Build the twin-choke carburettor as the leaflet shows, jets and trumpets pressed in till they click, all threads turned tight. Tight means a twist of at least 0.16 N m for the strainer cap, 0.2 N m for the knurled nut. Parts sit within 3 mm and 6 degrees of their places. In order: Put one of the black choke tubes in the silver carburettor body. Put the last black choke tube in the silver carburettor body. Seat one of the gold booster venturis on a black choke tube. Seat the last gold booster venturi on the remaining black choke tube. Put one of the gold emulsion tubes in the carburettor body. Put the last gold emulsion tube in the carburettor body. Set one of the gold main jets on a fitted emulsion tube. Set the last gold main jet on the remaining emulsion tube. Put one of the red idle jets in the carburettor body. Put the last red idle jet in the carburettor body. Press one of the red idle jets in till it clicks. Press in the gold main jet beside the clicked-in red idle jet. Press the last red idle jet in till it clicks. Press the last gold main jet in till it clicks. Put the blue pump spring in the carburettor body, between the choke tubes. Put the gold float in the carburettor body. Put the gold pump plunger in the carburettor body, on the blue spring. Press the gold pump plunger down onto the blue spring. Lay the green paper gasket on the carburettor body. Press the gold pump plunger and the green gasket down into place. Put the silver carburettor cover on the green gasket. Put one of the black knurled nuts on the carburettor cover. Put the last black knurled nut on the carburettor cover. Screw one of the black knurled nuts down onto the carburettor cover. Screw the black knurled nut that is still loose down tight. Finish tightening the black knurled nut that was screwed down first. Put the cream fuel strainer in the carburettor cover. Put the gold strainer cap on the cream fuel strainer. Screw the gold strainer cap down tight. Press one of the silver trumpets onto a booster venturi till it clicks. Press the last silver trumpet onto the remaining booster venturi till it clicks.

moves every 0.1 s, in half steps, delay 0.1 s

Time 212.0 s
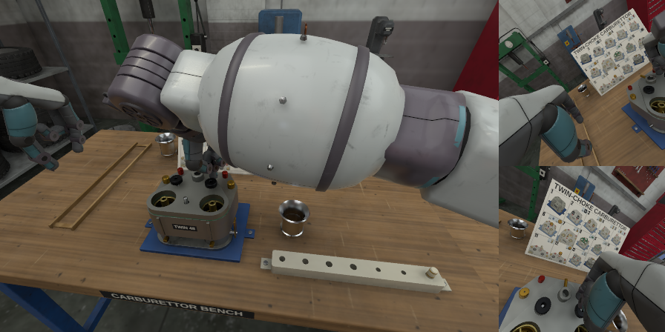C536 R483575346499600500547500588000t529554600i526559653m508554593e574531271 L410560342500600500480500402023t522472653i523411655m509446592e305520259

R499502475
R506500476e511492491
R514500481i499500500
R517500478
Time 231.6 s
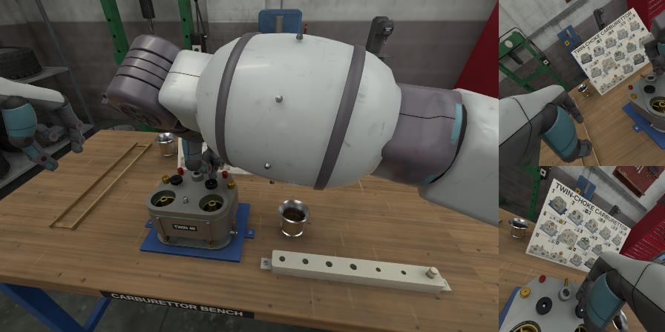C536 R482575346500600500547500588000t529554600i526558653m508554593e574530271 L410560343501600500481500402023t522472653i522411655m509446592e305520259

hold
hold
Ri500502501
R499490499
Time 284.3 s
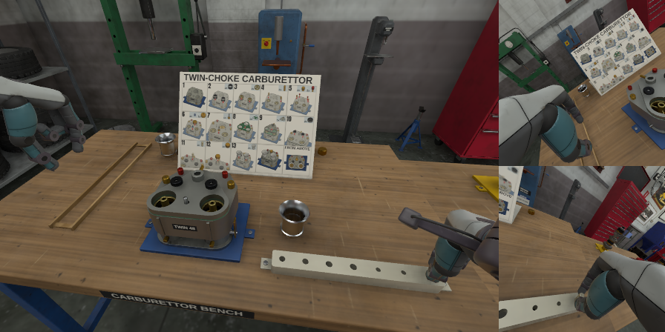C536 R584595304504600505568494573000t521544653i524572655m509555586e625536182 L410560342500600500480500402023t522472653i522411655m509446592e305520258

R468464512500492500500i502489496m500500496
R438468525499486499500
R411468536499482499500m500500496e488462567
R395466543500482500500e481456585
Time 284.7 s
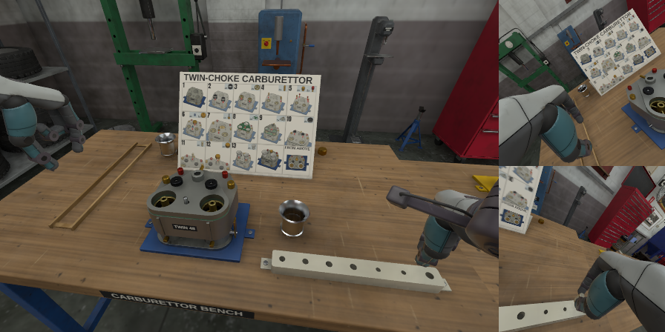C536 R575587307504600505562494578000t521544653i524571655m509555582e624533187 L411560342500600500480500402023t522472653i522411655m509446592e305520259

R389464543500480500500m500501497e477456586
R388464542500480500500e471456589
R388466542500480500500e465456590
R388466545501480501500e461460589
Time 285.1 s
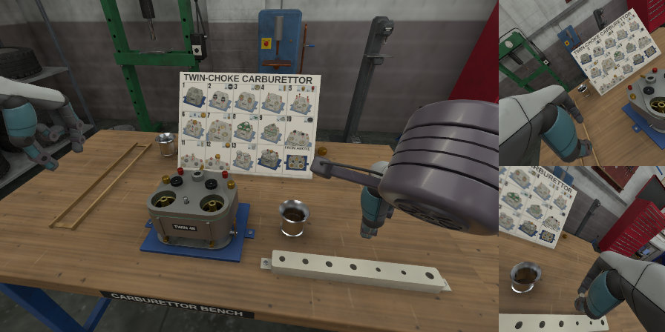C536 R551580317503600506550493586000t521544653i524571655m509556578e619523206 L410560342500600500480500402023t522472653i522411655m509446592e305520259

R388466545500480503500e455460586
R389464543499480501500e452460583
R389464543500478500500e448464582
R389464543501478501500e444464578
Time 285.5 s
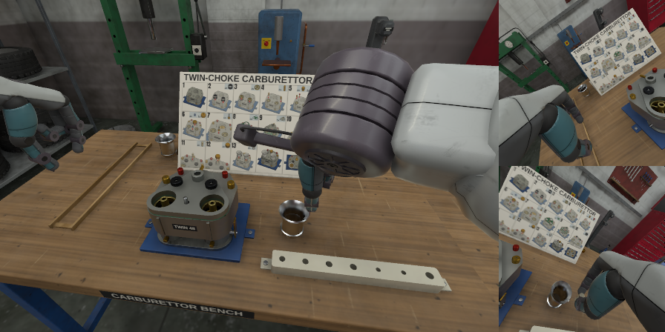C536 R528572326502600506537494593000t521544653i524571655m509556578e610514225 L410560342500600500480500402023t522472653i522411655m509446592e305520259

R389466543501480501500e439466577
R389466543501480501500e436470574
R389470543501480501500e432474573
R395478540501482501500e436480566
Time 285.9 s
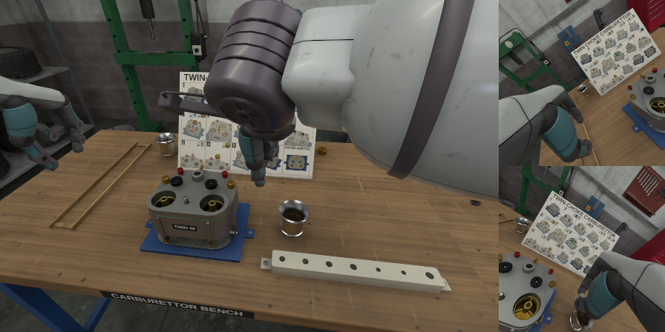C536 R504565335501600506522494597000t521544653i524571655m509556578e597507242 L410560342500600500480500402023t522472653i522411655m509446592e305520259

R402488538501482501500e437488562
R400496540501482501500e434494562
R402500538501482501500e434498559
R422508530501484501500e449504545
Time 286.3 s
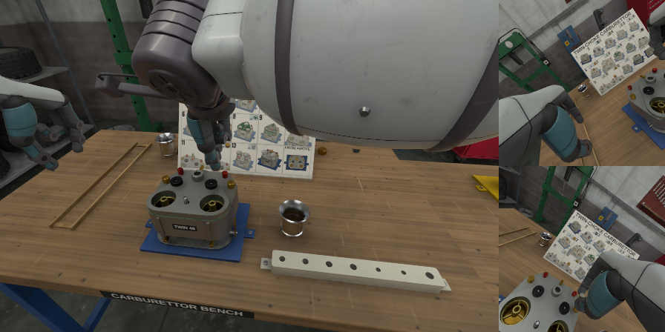C536 R482563344501600506509494599000t521544653i524571655m509556578e583503256 L411560342500600500480500402023t522472653i522411655m509446592e305520259

R450514520501488501500e470508527
R479510508
R496504502
hold
